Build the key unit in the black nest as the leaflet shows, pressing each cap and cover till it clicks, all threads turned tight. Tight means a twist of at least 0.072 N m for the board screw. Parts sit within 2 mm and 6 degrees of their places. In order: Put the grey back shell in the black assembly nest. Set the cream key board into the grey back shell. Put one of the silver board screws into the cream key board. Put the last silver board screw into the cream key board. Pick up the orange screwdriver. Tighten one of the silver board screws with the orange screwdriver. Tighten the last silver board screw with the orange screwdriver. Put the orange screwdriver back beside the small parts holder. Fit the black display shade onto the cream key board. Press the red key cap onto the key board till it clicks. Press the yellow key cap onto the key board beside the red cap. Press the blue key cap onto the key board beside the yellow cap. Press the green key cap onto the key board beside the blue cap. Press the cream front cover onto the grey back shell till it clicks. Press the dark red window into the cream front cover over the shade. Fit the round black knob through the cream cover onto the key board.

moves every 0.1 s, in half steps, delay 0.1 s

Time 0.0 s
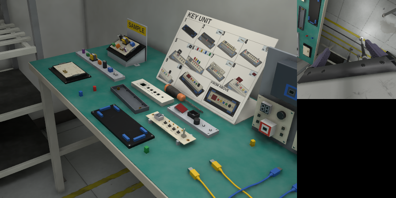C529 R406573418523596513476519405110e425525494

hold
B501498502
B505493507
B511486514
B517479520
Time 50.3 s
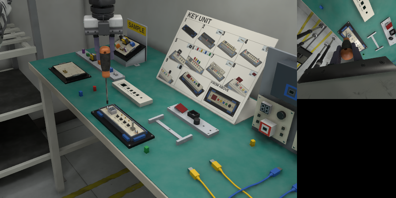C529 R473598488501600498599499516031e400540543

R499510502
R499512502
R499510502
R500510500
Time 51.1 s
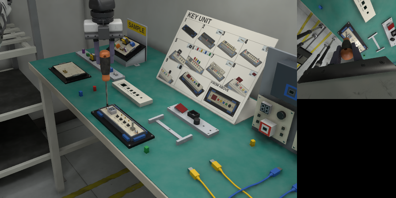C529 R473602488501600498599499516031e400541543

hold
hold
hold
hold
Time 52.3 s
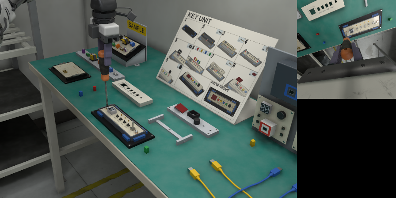C529 R473602489498600500532500405031e406555546

R499508502500618500500e504508501
R500508500500616500500e506516502
R500508500500616500500e500498500
R502508501499618502500
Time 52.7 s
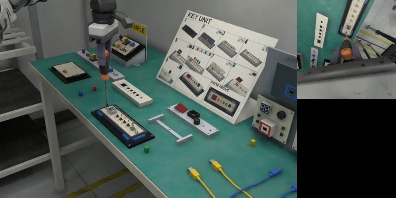C529 R473602489498600502450501414031e407556546

R502508501500618500500e496500502
R500508500498618499500e493496500
R500508500498618499500
R500508500500618500500e501520503
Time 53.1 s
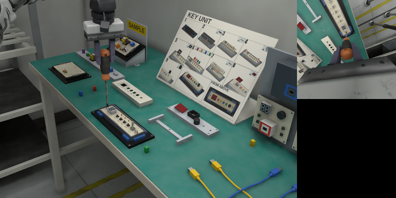C529 R473602489500600503402500482031e406556546

R503508499500618500500e497504501
R503508499498618499500e494508501
R500508500498618499500e496522502
R500508500498616499500e492508502
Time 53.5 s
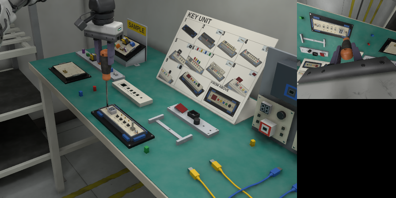C529 R473602489502600502422500563031e406558546

R501506498498616499500e494510501
R501504498500610500500
R501498498500570500500
R500492500498520499500
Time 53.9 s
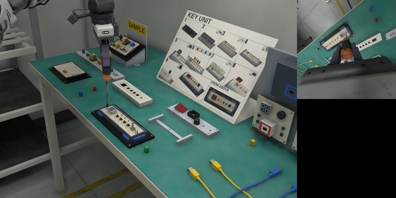C529 R473602489502600501482499598031e406560547

R500490500498458499500
R500492500500410500500
R499496502499388502500
R499498502499384502500
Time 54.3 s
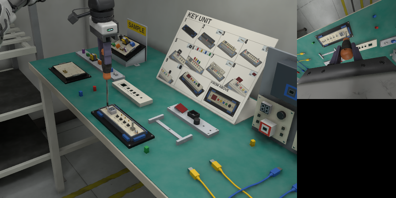C529 R473600489502600502435500576031e405554546

R500500500500384500500
R500500500500384500500
R499500502500384500500e497466491
R499498502500384500500
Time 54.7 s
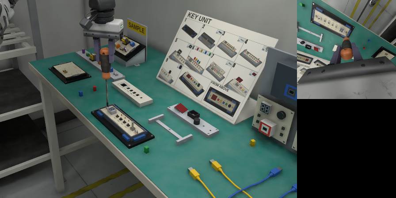C529 R473600489500600502400500501031e403546544

R500500500500384500500
R500500500499384502500
R500498500499384502500e499490497
R500498500500384500500e498498499
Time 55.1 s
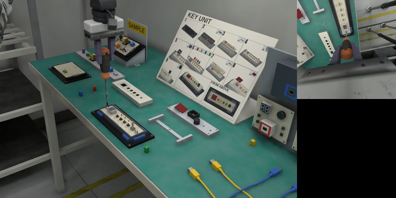C529 R473600489498600501434499425031e402539542

R500500500500384500500e499508502
R498500499500382500500e497498498
R499500497500384500500e501508503
R498500499501384503500e498496499
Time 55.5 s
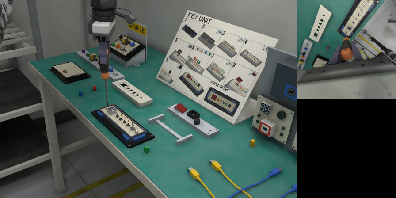C529 R473600489498600500513500401031e402540543

R500500500499384502500e496500499
R500500500500384500500e492494497
R500500500500384500500e492492497
R500500500502384501500e498506503
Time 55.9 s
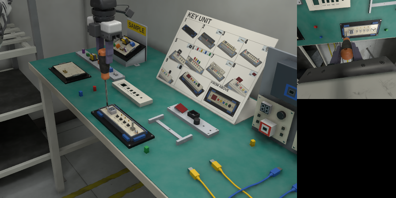C529 R473600489499600498583500445031e400538542

R501498498502384501500e496502502
R501500498499390502500e498510503
R500508500499430502500e501518506
R500516500500474500500e503518507
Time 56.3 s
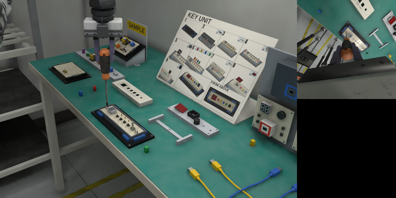C529 R473601488500600497599500514031e400541543

R500514500
hold
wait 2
R501506498
R501506498500504500500
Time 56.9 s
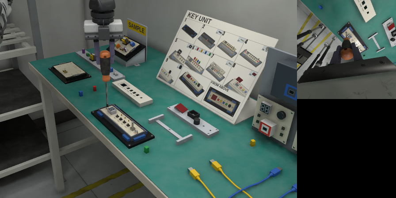C529 R473602488501600498599500516031e401542543

R503506499500524500500
R502506504497546501500
R499506504498556499500
R498506503498558499500
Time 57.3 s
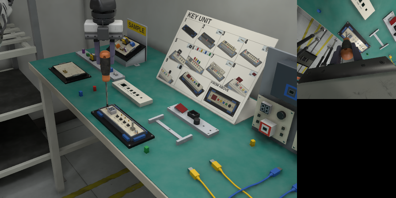C529 R473602489499600497600500494031e401545544

R496506499500558500500
R495506497500558500500
R497506493500560500500e514528505
R502506494499560502500
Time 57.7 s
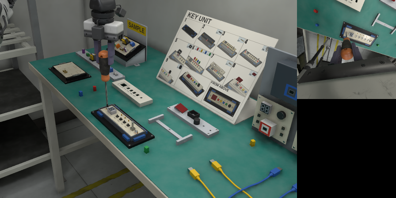C529 R473602489500600498589499455031e403549545

R504506498499558502500
R506506502497558501500
R504506505497558501500
R501506506498560499500
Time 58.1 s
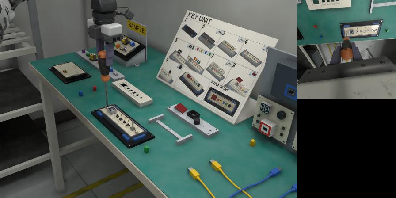C529 R473602489497600499563501422031e406553546

R498506503499560497500
R497506498501558498500
R499506497501558498500e508522503
R498506499500554500500
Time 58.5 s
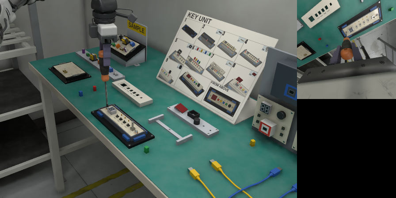C529 R473602489498600500526500403031e407557546

R500506500500536500500
hold
hold
hold
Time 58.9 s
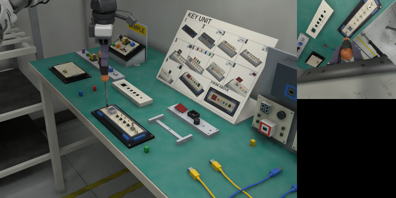C529 R473602489498600500506501400031e407558546

R499506502497542501500e495484497
R499506502498584499500
R500506500500604500500e497492501
R502506501500606500500e502490497
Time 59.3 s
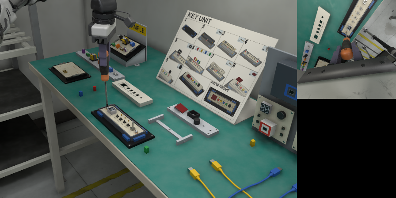C529 R473602489498600501468500405031e407556546

R502506501500606500500
R500506500498604499500e497504501
R502506501498604499500e496498499
R500506500500606500500
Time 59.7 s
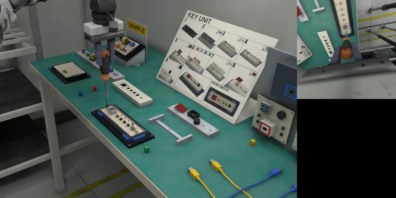C529 R473602489499600502412500453031e406555546

R501506498500606500500e501516503
R502506501498606499500e493500500
R502506501498606499500
R501506498498606499500
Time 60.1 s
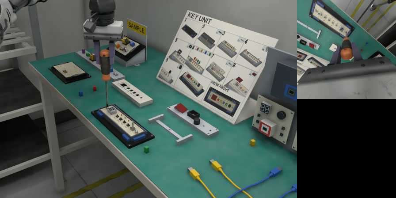C529 R473602489501600502404500527031e406557546

R501506498500606500500e500508500
R501506498500606500500e489492502
R500506500498606499500
R500504500498598499500
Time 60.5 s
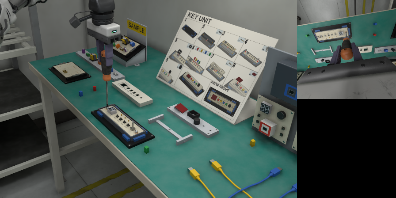C529 R473602489502600502449499586031e405558546

R501498498499562502500
R501492498500518500500
R500490500500458500500
R499492502500410500500
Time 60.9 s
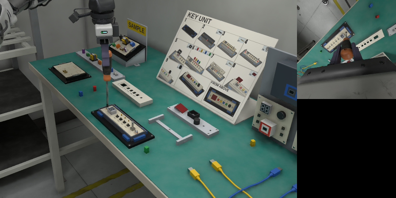C529 R473601489502600501478500598031e406559546

R499496502500388500500
R500498500500384500500
R500500500500384500500
R499500502500384500500
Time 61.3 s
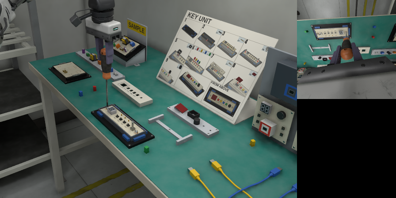C529 R473600489501600502414500552031e404549545

R499500502500384500500e493466493
R500500500500384500500
R500500500500384500500
R498498499500384500500e491462489
